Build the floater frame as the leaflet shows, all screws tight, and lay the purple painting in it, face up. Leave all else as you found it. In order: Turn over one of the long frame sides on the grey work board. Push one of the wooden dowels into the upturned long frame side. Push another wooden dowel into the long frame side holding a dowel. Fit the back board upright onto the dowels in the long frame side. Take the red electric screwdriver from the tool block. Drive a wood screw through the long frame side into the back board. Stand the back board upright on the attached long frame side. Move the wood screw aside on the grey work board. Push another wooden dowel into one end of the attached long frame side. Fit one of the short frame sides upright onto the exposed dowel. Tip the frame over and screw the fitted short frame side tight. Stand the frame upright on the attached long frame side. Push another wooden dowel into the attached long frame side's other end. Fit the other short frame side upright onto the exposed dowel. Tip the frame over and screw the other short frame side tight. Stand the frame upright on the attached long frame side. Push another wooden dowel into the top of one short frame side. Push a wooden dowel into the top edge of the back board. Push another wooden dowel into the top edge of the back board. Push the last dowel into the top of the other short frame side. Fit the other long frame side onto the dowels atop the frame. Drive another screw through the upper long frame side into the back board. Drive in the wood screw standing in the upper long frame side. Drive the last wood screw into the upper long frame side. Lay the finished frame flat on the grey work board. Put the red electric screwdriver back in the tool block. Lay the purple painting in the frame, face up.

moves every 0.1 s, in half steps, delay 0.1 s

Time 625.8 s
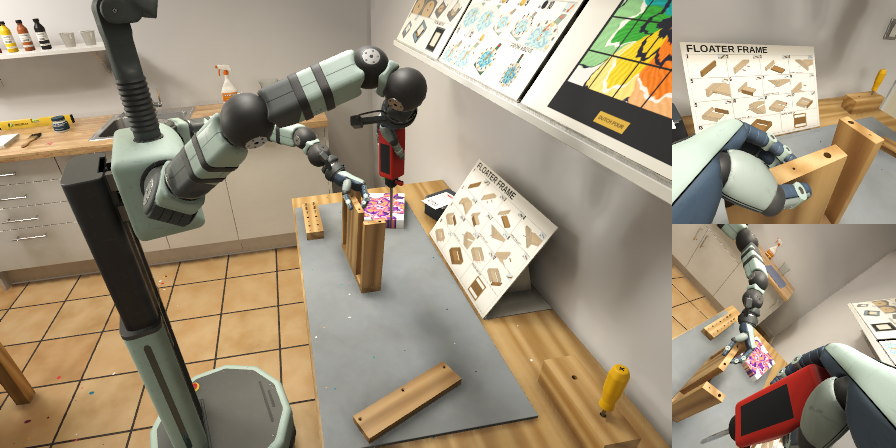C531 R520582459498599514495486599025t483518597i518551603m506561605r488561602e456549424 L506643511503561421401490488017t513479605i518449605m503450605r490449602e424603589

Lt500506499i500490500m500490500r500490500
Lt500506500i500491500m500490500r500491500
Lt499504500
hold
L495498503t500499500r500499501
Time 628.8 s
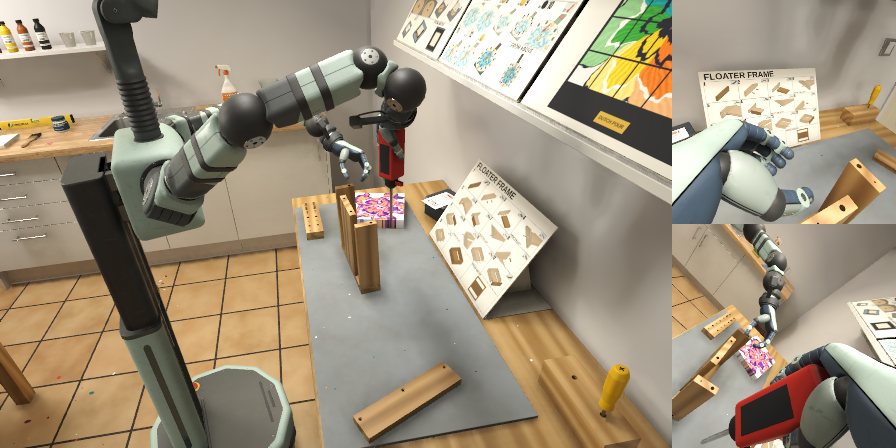C531 R519582457498599514497486599025t483518596i518551603m506561605r488560602e455549423 L506622518502561421401490490033t512483604i518438605m503437605r490437603e422591593

B500500438
B500500433
B500500435
B500500442
B500500455
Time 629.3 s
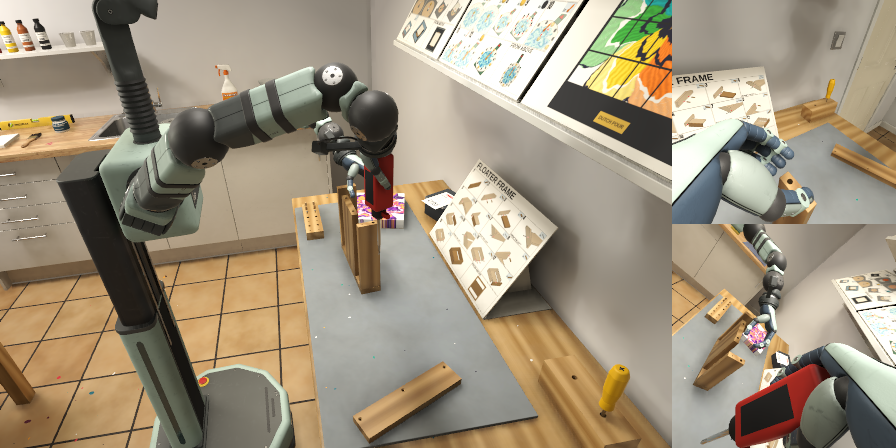C531 R508582424501599515518485597025t483518596i518551603m506561605r488560602e438549405 L509622486485561422401490511033t512483604i518438605m503437605r490437603e443591579

B500500472
hold
hold
hold
hold
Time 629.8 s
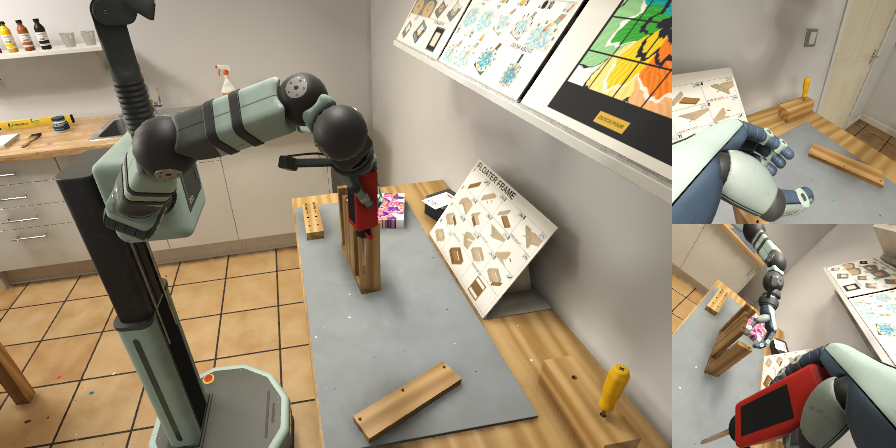C531 R501582412502599514527486595025t483518596i518551603m506561605r488560602e430549400 L508622474478561424403490520033t512483604i518438605m503437605r490437603e450591571

hold
L496498500
R495496503 Lt500502501i500497501
Lt500509502i501490502m501495501r500505498
Lt500518501i501481501m501485501r501520486
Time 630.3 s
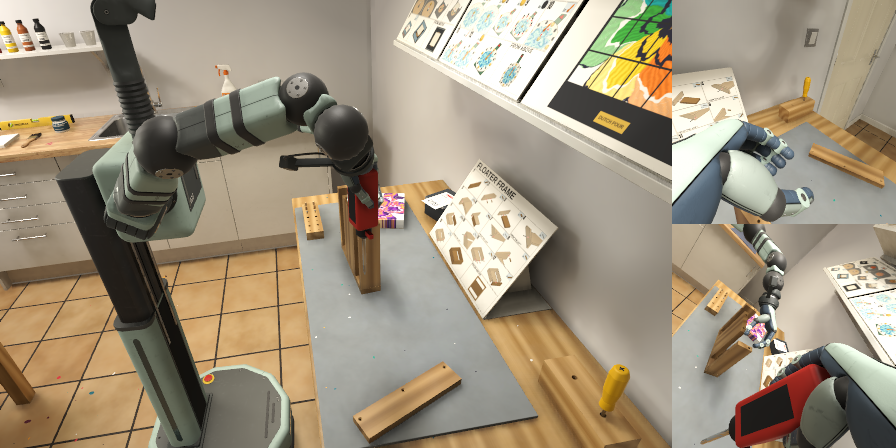C531 R502582412502599514527486595025t483518596i518551603m506561605r488560602e430549399 L508622474478561424403490520034t512484604i518437605m503437605r490437603e450591571

Lt500523499i502480500m502478501r501528469
Lt501519497i502483497m502479499r502522458
Lr501510471
Lr501502486
Li500498500r500500495
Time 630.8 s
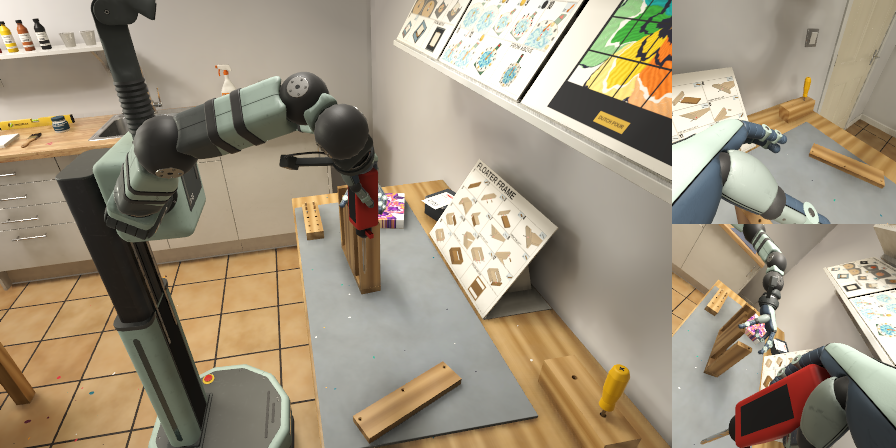C531 R502582412502599514527486595025t483518596i518551603m506561605r488560602e430549400 L508622474478561424403490520081t513509604i520413605m505413606r491467562e450591571

Lm500499500r500500496
L494498501t499494501i500505501m500502500r500499497
L470498500503504496500t499490501i500510501m500505500
L442498497508508493500t500487501i500512501m500509500
L419504510513512491500t500488501i500511500m500510500
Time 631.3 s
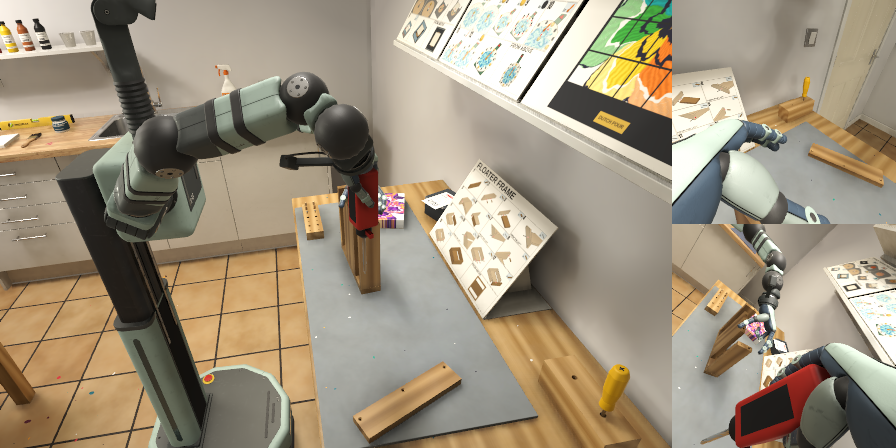C531 R502582412502599514527486595025t483518596i518551603m506561605r488560602e430549400 L506622474477562425403490521078t512505604i520416605m505413605r492466556e450591572

L410514528516516487500t500488500i500511500m500511500
L428526557517516486500t500488500i500511500m500511500e472504554
L453536582516516487500t500488500i500511500m500511500
L470542596515516490500t500489500i500511500m500511500
L474544598515516490500t500490500i500511500m500512500
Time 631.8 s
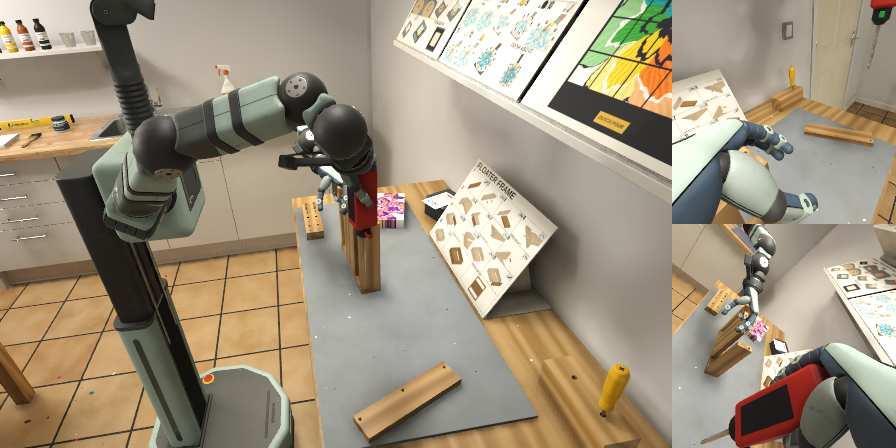C531 R501582412502599514527486595025t483518596i518551603m506561605r488560602e430549400 L488628484477574437405498532044t512487604i520433605m505429605r492466556e444590585

L473542597515516490500t500492500i500505500m500512500
L472542595514516488500t500498500i500505500m500505500
L472542595514514488500t500497500m500505500e444514553
L473544597517514489500t501497499m500502499r500500499e446516547
L473544597517514489500t501486496i499507498m500507498r500500498e445512541
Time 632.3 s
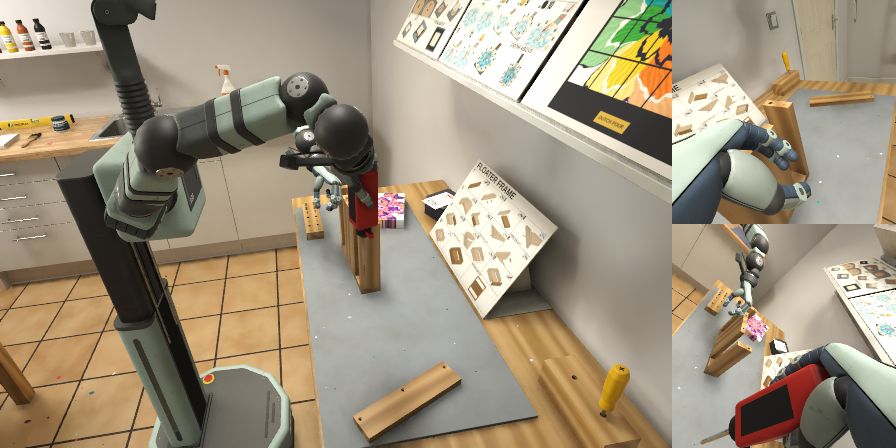C531 R502582412502599514527486595025t483518596i518551603m506561605r488560602e430549400 L482640510477584450411502545022t512478605i520444605m505442605r492466556e430593601

L474542596514516488500t500499500i500501500m500502500r500500499e444512539
L473544597514516488500t500494498i499504499m500503499
L473542594515514490500t500506502i500497501m500498501r500500501
L472544595517514489500
L473542597516514487500
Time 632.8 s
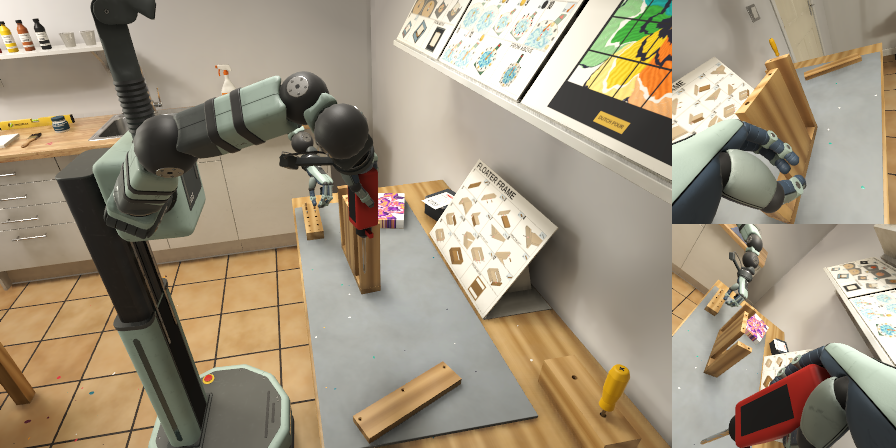C531 R502582413502599514527486595025t483518596i518551603m506561605r488560602e431549399 L476652536481592465418504557011t513471603i519448605m505447604r492466555e414596612

L472544595514516488500
L472544595515516490500
L473544594517514489500
L474544596516514487500
L473544594514514488500
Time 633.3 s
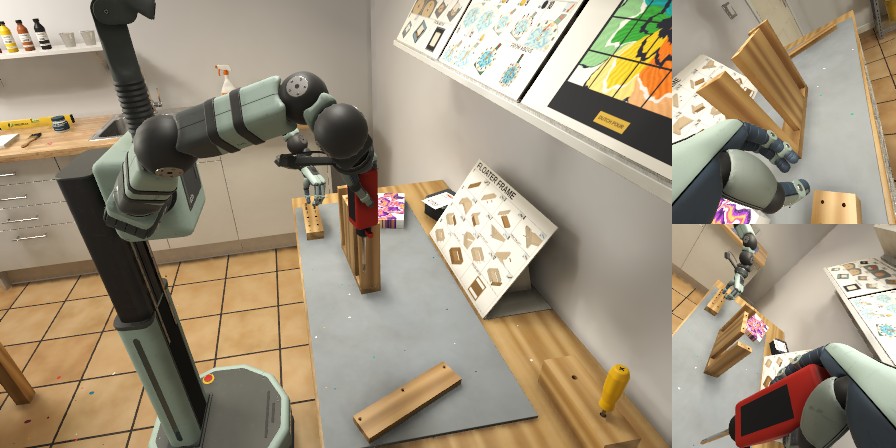C531 R501582413502599514527486595025t483518596i518551603m506561605r488560602e431549400 L470664561487597481426504568018t513475604i520446605m505445605r492466555e400597617

L472544595517516489500
L473544594517516489500
L475542593514514488500
L476536579512512489500
L480528561511510492500
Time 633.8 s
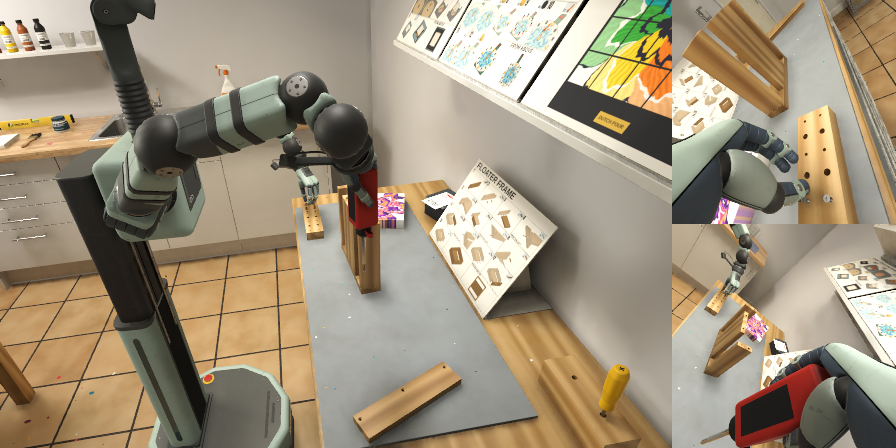C531 R501582413502599514527486595025t483518596i518551603m506561605r488560602e431549400 L464676587496600495436502577018t513476604i520446605m505445605r492466555e391598619

L489516533
hold
hold
hold
hold
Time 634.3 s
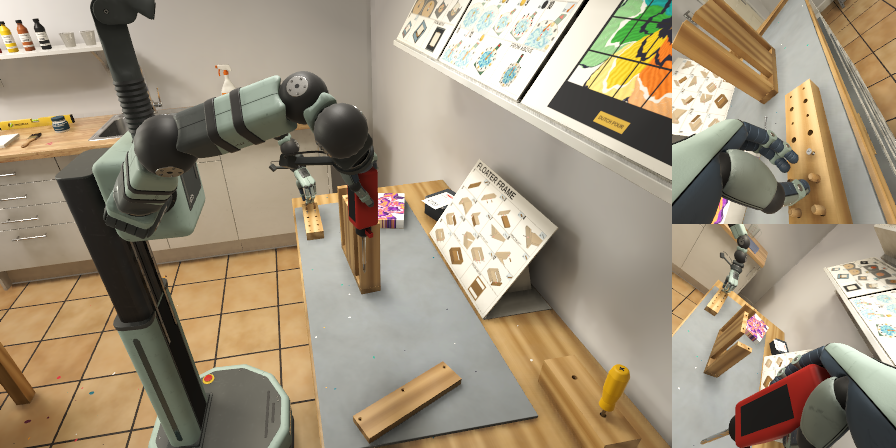C531 R502582413502599514527486595025t483518596i518551603m506561605r488560602e431549400 L462680595500600500440500580018t513476604i520446605m505445605r492466555e389599619

hold
hold
L498498496
hold
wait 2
L497504499
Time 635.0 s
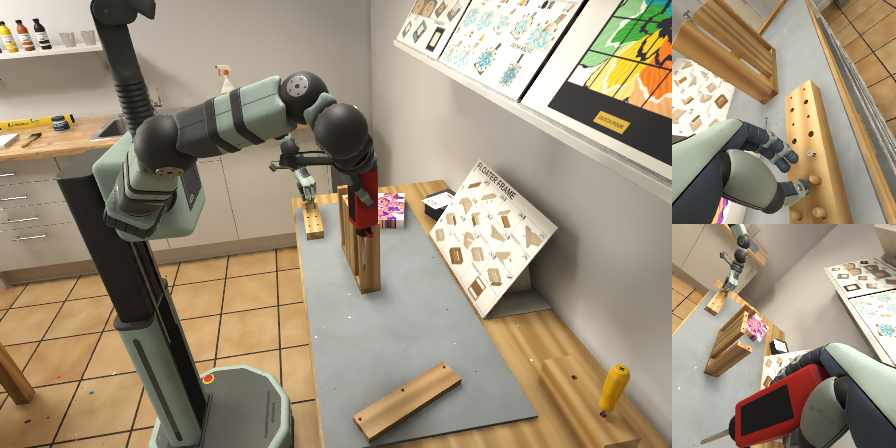C531 R502582413502599514527486595025t483518596i518551603m506561605r488560602e431549400 L462680595500600500440500580018t513476604i520446605m505445605r492466555e389599619

L495512498
L493518499
L493520499
L495520498
L496518500t500498500i500502500m500501500
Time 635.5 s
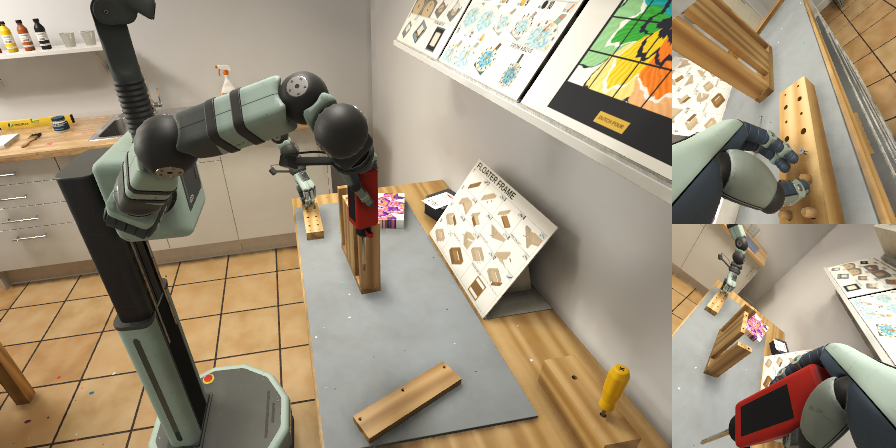C531 R501582413502599514527486595025t483518596i518551603m506561605r488560602e431549400 L461684595500600500440500580018t513476604i520446605m505445605r492466555e390599619

L498512501t500495500i500505500m500505500
L497508499i500505500
L497504499t500495500i500506500m500505500
Lt500499500i500501500m500501500
Lt500495498i500503499m500502499r500500499
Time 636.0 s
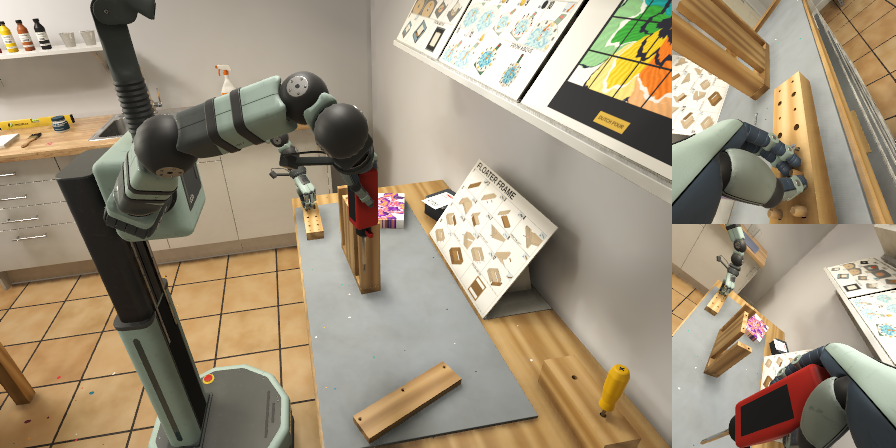C531 R502582413502599514527486595025t483518596i518551603m506561605r488560602e431549400 L461687595500600500440500580007t513470605i520451606m505450605r492466555e391600619

Lt499499500i500502500m500501500r500501500
Lt500499500i500501500r500501500
Lt500496499i500502499m500502499r500500499
Lt501493498i499503499m500503499r500500497
hold
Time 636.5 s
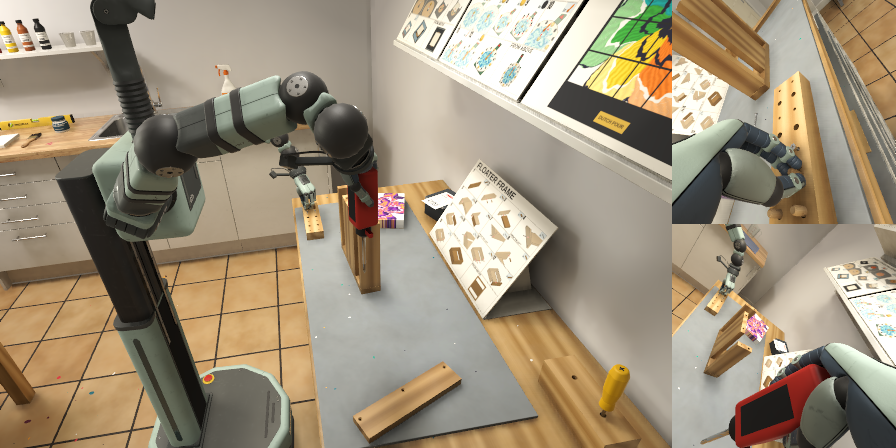C531 R501582413502599514527486595025t483518596i518551603m506561605r488560602e431549400 L461687595500600500440500580003t513468604i520454605m505452605r492467555e391600619

Lr500500498
Li500502499r500500498
Lm500503499r500500498
Lt500495499r500500498
Lr500499498
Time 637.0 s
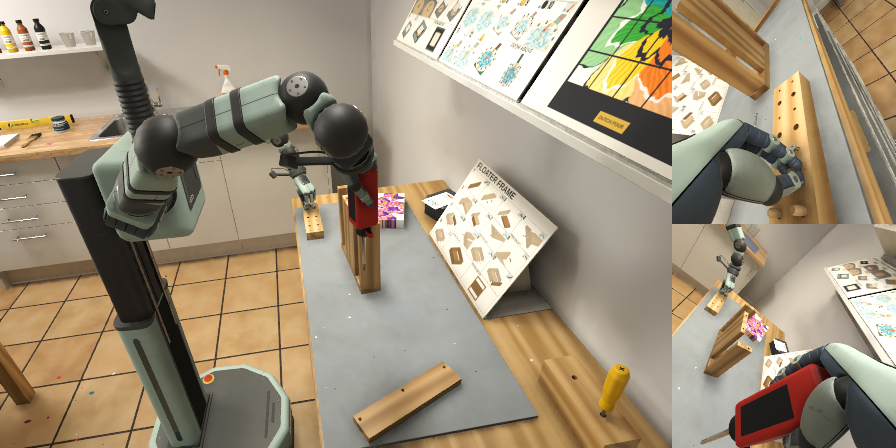C531 R501582413502599514527486595025t483518596i518551603m506561605r488560602e431549400 L461687595500600500440500580001t513467604i519455604m506452605r492467551e391600619

L497494499
L497490499
L499484498
L499478498i500502500r500499499
L497468499
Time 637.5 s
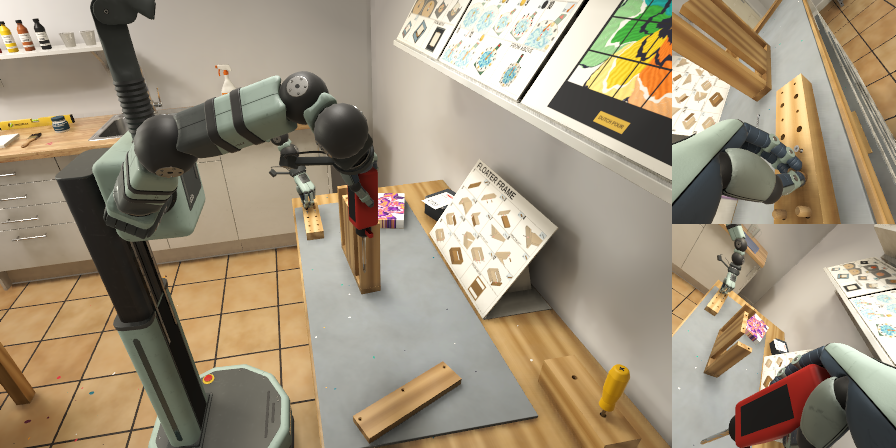C531 R502582413502599514527486595025t483518596i518551603m506561605r488560602e431549400 L461685595500600500440500580000t513467604i520455604m506452605r492466549e391599619

L497458499t500496499
L497458499t499498499i500501500m499502499
L497464499i499500500r500500501
L497476499t499499499i500499500m500501500r500501502
L497488499r500501503
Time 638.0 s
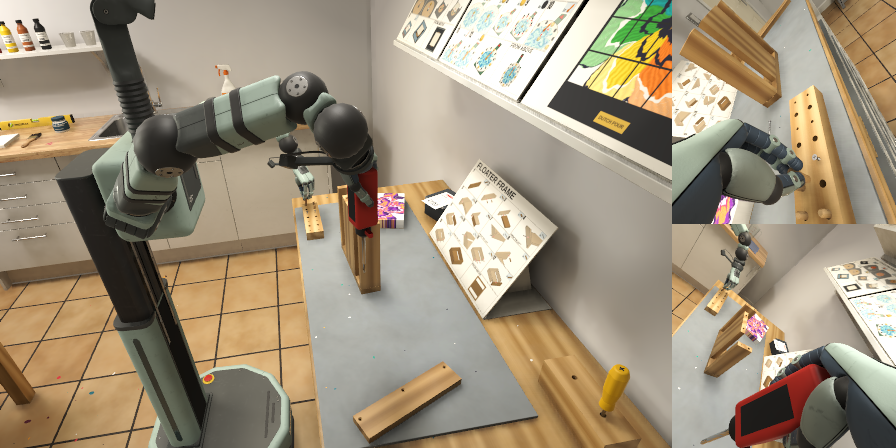C531 R501582413502599514527486595025t483518596i518551603m506561605r488560602e431549400 L461675595500600500440500580001t513467604i520455605m505452605r492465549e387598619

hold
Lt500496499i500502500m500503499
hold
Lr500500499
Lt500497499
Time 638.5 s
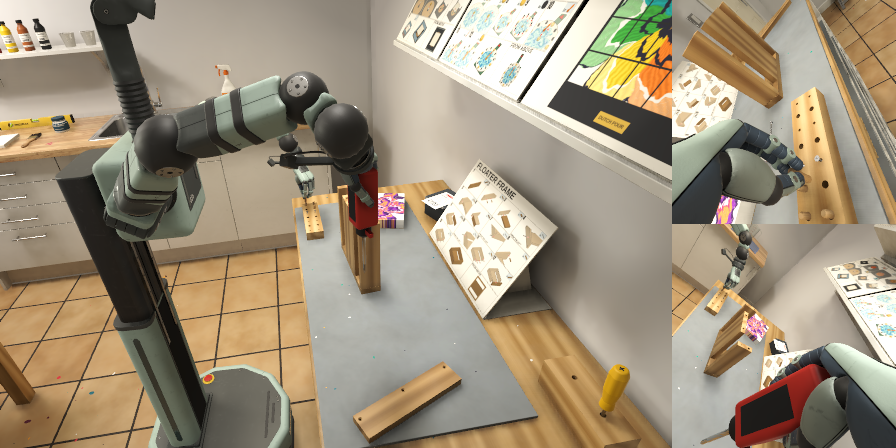C531 R502582413502599514527486595025t483518596i518551603m506561605r488560602e431549400 L461675595500600500440500580000t513467604i520455605m505452605r492466551e387598619

L497500499
Lt500498499i499500499m500502499
Lt500499500r500500501
Lm500501499
Lt501497499i500501500m500502499
L499496494t501495499
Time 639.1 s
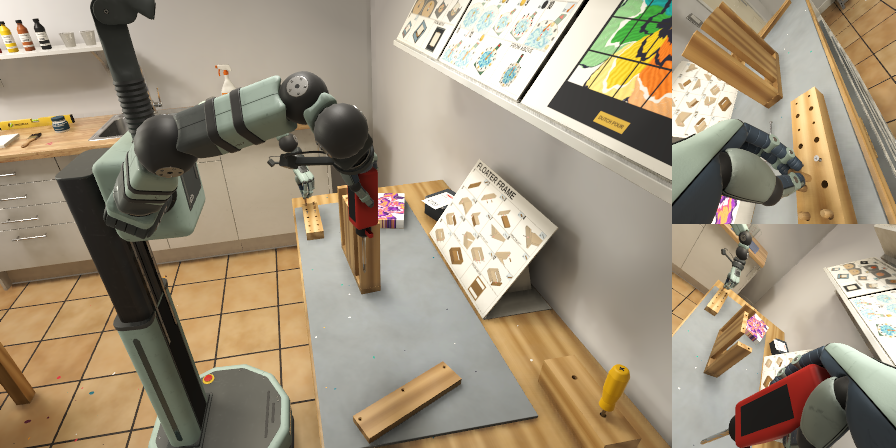C531 R502582413502599514527486595025t483518596i518551603m506561605r488560602e431549400 L461675595500600500440500580002t513468604i519455605m506453605r492466551e387598619

L505486475r500500499
L511476453
L514468433502500499500t500497499
L517464423
L520462419t500498499e534498495
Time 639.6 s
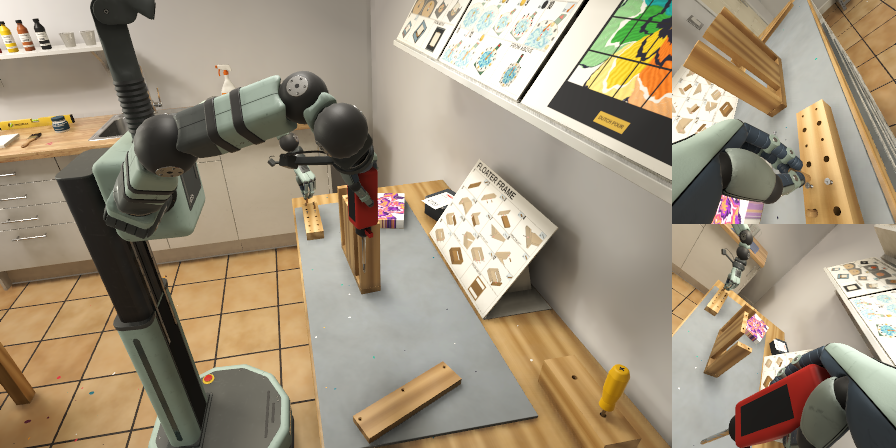C531 R501582413502599514527486595025t483518596i518551603m506561605r488560602e431549400 L463671586500600500440500580001t513467604i520455605m506452605r492466551e388597619

L520462419t500499500r500500501e540500494
L518464420i500501500m500501500
L518462420t500499500r500500502
L518462420
L518462420
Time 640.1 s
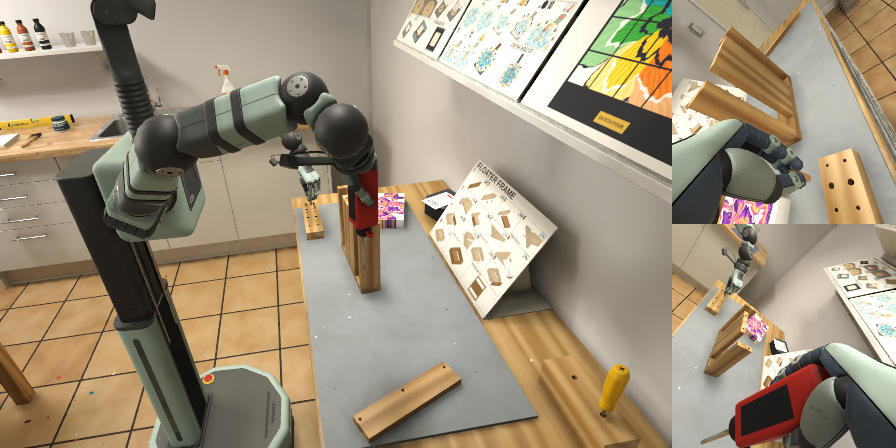C531 R502582413502599514527486595025t483518596i518551603m506561605r488560602e431549400 L469662565500600500440500580002t513468605i520455605m506452605r492466552e398596618

L518462420i500500499r500500501
L518462420
L518462420r500500501
L518462420
L521462421e569482460
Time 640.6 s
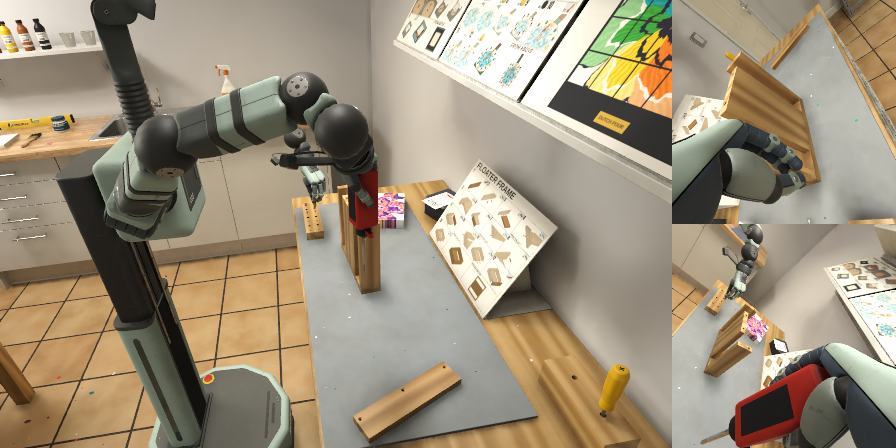C531 R502582413502599514527486595025t483518596i518551603m506561605r488560602e431549400 L474652544500600500440500580002t513468605i520455605m506452605r492466553e413591612

L519464422i500500501e568482454
L519464422e567480448
L518460420e564472443
L518462420e561474440
L517462423e556474436
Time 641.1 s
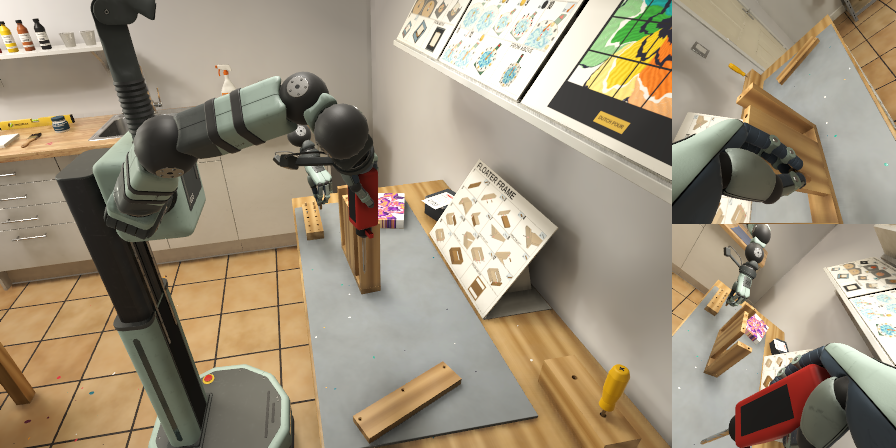C531 R502582412502599514527486595025t483518596i518551603m506561605r488560602e431549400 L480642522500600500440500580002t513468605i520454606m506452605r492466553e430585600

L517462423500498500500e551472434
L519462422e548474429
L519462422e542474427
L519462422e538472423
L522462422e532472421
